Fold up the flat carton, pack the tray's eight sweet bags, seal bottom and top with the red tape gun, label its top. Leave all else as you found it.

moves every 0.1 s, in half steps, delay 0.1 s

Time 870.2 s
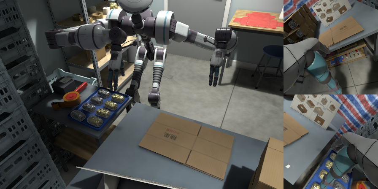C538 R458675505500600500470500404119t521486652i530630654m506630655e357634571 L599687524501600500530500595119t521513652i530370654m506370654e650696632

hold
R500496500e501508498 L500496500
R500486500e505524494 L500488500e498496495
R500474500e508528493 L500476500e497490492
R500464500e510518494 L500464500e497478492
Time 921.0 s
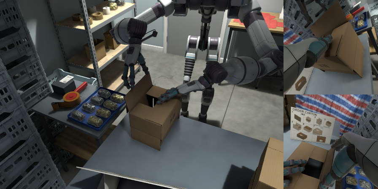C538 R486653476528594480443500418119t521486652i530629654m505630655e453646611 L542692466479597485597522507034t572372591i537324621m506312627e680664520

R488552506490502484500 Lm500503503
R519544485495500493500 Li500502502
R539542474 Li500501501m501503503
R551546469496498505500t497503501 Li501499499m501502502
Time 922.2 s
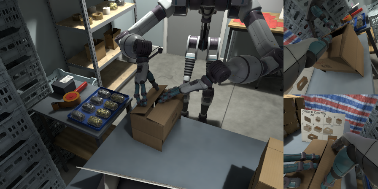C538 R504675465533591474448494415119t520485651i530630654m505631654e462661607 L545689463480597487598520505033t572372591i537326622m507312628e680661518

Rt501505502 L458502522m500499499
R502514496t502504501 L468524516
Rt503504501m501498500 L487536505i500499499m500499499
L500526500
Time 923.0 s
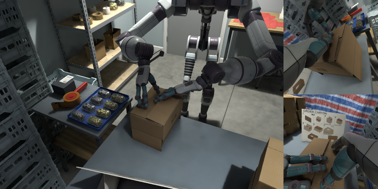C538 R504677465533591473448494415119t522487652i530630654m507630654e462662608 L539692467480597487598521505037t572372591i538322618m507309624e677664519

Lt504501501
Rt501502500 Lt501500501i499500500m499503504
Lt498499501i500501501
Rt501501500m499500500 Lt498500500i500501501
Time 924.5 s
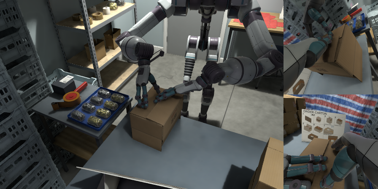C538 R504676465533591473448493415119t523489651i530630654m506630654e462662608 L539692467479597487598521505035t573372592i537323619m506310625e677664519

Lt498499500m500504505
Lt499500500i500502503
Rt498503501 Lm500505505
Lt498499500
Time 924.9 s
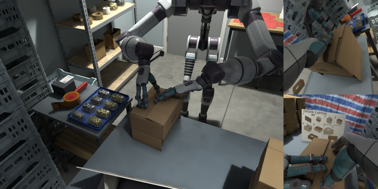C538 R504676465533591473448493415119t523489651i530630654m506631654e462662608 L539692467479597487598521505036t573372592i538323620m506310625e677664519

Rm499499500 Lt498499500
Lt498499500i501501501
Rt497503500 Lt501500500m500505505
hold
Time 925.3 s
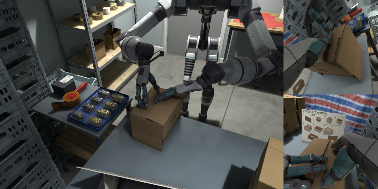C538 R504676465533591473448493415119t522489652i530630654m506630654e462662608 L539692467479597487598521505035t572372592i538323620m506311625e677664519

Lt502501500m500505506
L501508498t499500500m499506507
Lt499500500
Lt499500500m499505505
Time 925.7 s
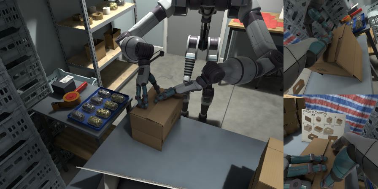C538 R504676465533591473448493415119t522489651i530630654m505631654e462662608 L539692467479597487598521505035t573372592i538323620m506311626e677664519

Li500501501
hold
Lt499499500m499505506
Rm500499501
hold
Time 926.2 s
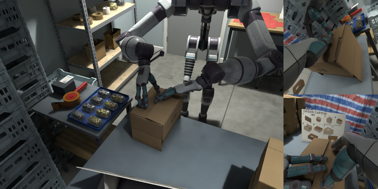C538 R504676465533591473448493415119t522489651i530630654m505631654e462662608 L539692467479597487598521504035t573372591i538323620m506311626e677664519

Lt500500501m500505506
Lt501501500
Lt498500500
Rm500499500 Lt495498500
Lt492497500i500501500m499504505
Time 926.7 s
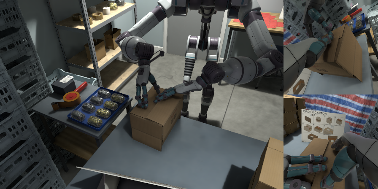C538 R504676465533591473448493415119t522489651i530630654m506630655e462662608 L539692467479597487598521505037t576374591i538323620m506311626e677664519

Lt498499500
Lm499504504
Lt502501500i500502502m499503503
Lt501500500
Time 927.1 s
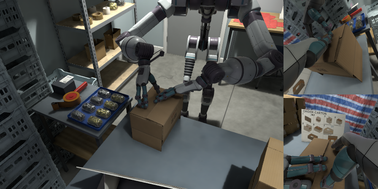C538 R504676465533591473448493415119t522489651i530630654m506630655e462662608 L539692467479597487598521504035t572372592i537323619m506310626e677664519

Rt497503501 Lm500505505
Li500502503
hold
Lt501501500
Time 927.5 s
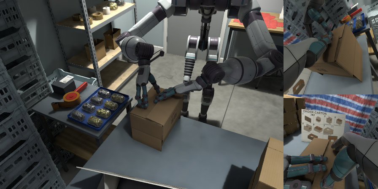C538 R504676465533591473448493415119t522489652i530630654m506630655e462662608 L539692467479597487598521504035t573372592i537323620m506311626e677664519

Li501501502
Lt499500500i501501501
hold
hold
R475470510t497503500 Li500501501
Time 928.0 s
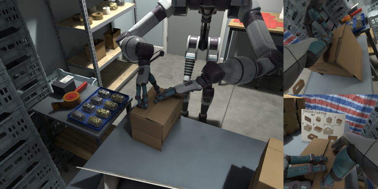C538 R504676465533591473448493415119t522489652i530630654m506630655e462662608 L539692467479597487598521504035t572372591i538323620m506311626e677664519

R447438523499498502500 Lt499499500
R421444535499490506500t500498500
R410478543503482512500t502495500m500501500e455454556 Li500501502
R399502545503478517500t502495500e455456565 Lt500500501
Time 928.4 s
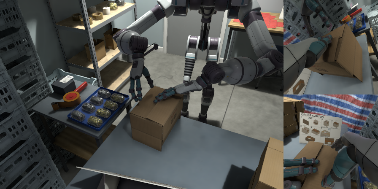C538 R492667471530592475452492413119t520490652i530630654m506630655e454653616 L539692467479597487598522504035t572372591i538323619m507310625e677664519

R394514545503476517500e462460566 Lt502501501
R394520545501476516500e469464565 Lt498500500i500501501m499504506
R394516545501476516500 Lt496499500i500500501
R393518546503478517500 Lt499500500
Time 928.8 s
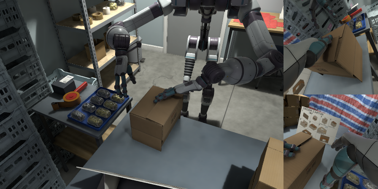C538 R469670482522596481470488405119t521487652i530630654m506630655e447645630 L539692467479597487598522504036t572372592i538322619m507309625e677664519

R393522546503478517500 Lm499508509
R393520546503476517500 Li500502502m499509510
R394520545503476517500 Lm499509509
R396520545501476516500 Li500501501
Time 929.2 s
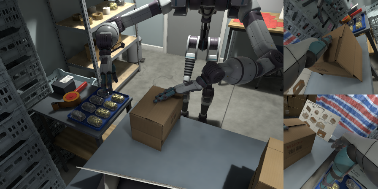C538 R445674493512598485489487401119t521487652i530630654m506630655e444640640 L539692467479597487598522504035t572372592i538323620m507311627e677664519

R395520547503478517500 Lm499507506
R393518546503478517500e492482521 Lm499503503
R394518545503476517500e494484513 Lm499503503
R396520545502476519500 Lt499499500i500501500m499503503
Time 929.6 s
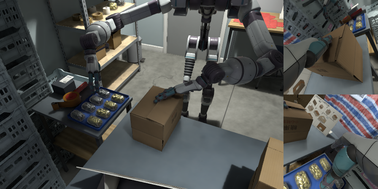C538 R421678503502599488508488401119t521487652i530630654m506630655e442637645 L539692467479597487597522504035t572372592i538322619m506311626e677664519

R393518546502476519500 Li500501500
R393518548503478517500 Lt501500500
R395520547503478517500 Li500502502
R396520545504476520500 Lt502501500m500504505
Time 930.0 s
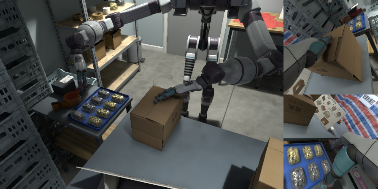C538 R398682514491599488527491404119t521487652i530630654m506630655e443637644 L539692467479597487598522504035t572372592i538322618m506310625e677664519

R396522545504476520500 Lt502501500
R395522547504478520500e502492463 Lt501501500i500502503
R401518544503480517500e502486454 Lt500500501
R439510526503488512500
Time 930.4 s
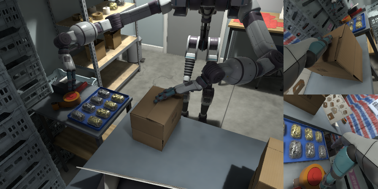C538 R374686525480597487545497411119t521487652i530630654m506630655e443635636 L539692467479597487598522504035t573372591i538323619m506310626e677664519

R481506507504496506500 Lt499500500i500501502
hold
Lt499500500
hold
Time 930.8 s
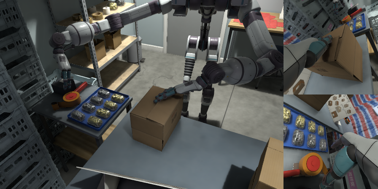C538 R370687527478597487549500413119t521487652i530630654m506630655e443635634 L539692467479597487597522504036t572372592i538322619m506310625e677664519

R499502497500500500500
Li500502501m499505505
hold
Li500501500
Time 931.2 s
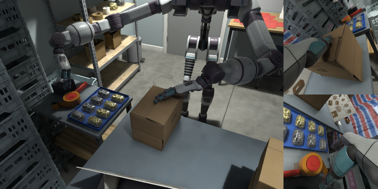C538 R369687527477597487548500413119t521487652i530630654m506630655e443635634 L539692467479597487598522504035t572372592i538323619m506311626e677664519

Lt501500500i500501502
Li500502503
Lt499499500
Lt500499500i500502502
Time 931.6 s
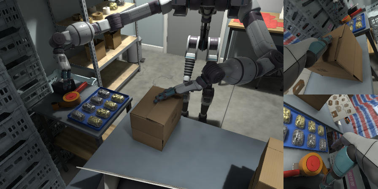C538 R369687527477597487548500413119t521487652i530630654m506630655e443635634 L539692467479597487598522504035t573372592i538323619m506310625e677664519

Lm500505506
hold
hold
hold
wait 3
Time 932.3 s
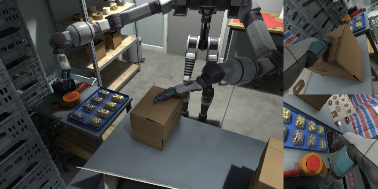C538 R369687527477597487548500413119t521487652i530630654m506630655e443635634 L539692467479597487597522504035t572372591i538323619m506310626e677664519

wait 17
Lm499504505
hold
hold
R504534497
R511588496500498500500 Lm499504504
R513616495
R508608497500498500500 Li500501503
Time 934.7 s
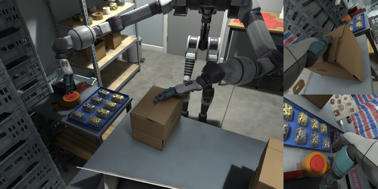C538 R371702527478597487549500413119t521487652i530630654m506630655e445641632 L539692467479597487598522504035t572372591i537323619m506310625e677664519

R506588496 Lm500505505
R503576499t500503501i500498501m500499500
R500560500t500508501i500494501m500496500
R500542500t500511501i500491501m500493500 Li500501501
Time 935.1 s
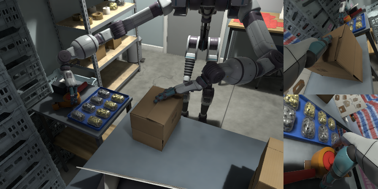C538 R372719527478597487550499413118t521490653i530627655m506629655e449648627 L539692467479597487598522504035t572372591i538322619m506311626e677664519

R500524500t500512500i500499500m500490500
Rt500499501i500503499m500489500
Rm500489500 Lt500500501i500501502m500505506
Rt500504501i500497501m500502500
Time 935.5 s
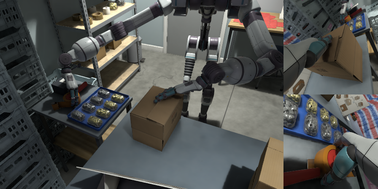C538 R372722527478597487550500413113t521490653i530628654m506618655e449649627 L539692467479597487598522504035t572372591i537322619m506310625e677664519

Rt501527502i500486503m500501500 Li500501501m500504506
Rt501543500i499477504m500495500 Lt501501500i500502502
Rt502546498i499471504m500486500 Lm500504505
Lt499500500i500501501m500508509
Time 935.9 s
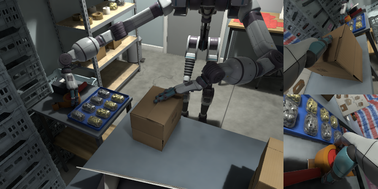C538 R372722527478597487550500413101t521500653i530624655m506619655e449649627 L539692467479597487597522504036t573372592i537322619m506310626e677664519

Lt499499500m500509509
Ri499473503 Li500501501m500504503
Lm500503502
R499486497e494488508 Li500500499m500502500
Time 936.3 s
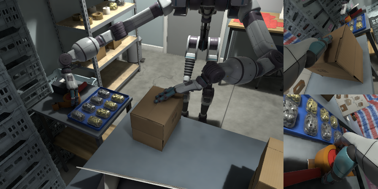C538 R372722527478597487550499413100t521499653i530621655m505618655e449649627 L539692467478597486597522504034t573372592i537323620m506312628e677664519

R499458497e487478518 Lt501500500
R498420499e482468529 Lm500503501
R502390501e480458533 Lt501501500i500501502m500504503
R509376500501500498500e481456531 Lt498500501m500502502
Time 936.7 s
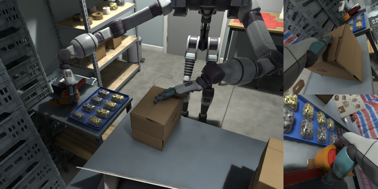C538 R372707526477597487550500413100t521499653i530621655m506618655e446643633 L539692467479597487598522504035t574372591i538322618m506311624e677664519

R521382493502502496500e483460525 Lt499500501m500502502
R543402481504508487500e490468517 Lt499500501m500501501
R566416469506518474500
R583430462508522466500
